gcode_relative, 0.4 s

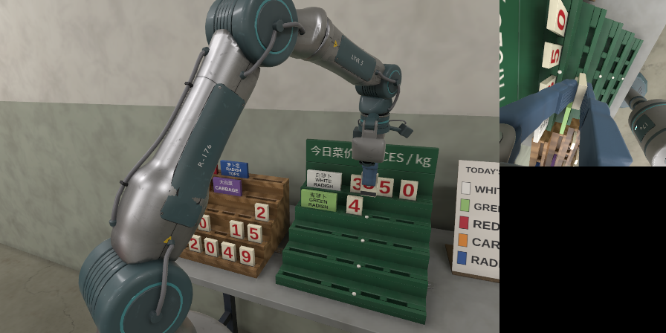R 585 -256 257, 6 1 -100, -100 1 -6, 11. Base. Camera -222 -318 593, 84 42 -35, 42 -90 -6

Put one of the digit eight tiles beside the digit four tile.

G91 G1 X6.2 Y-26.3 Z-44.0 A0.0 B0.0 C0.0 S0.0
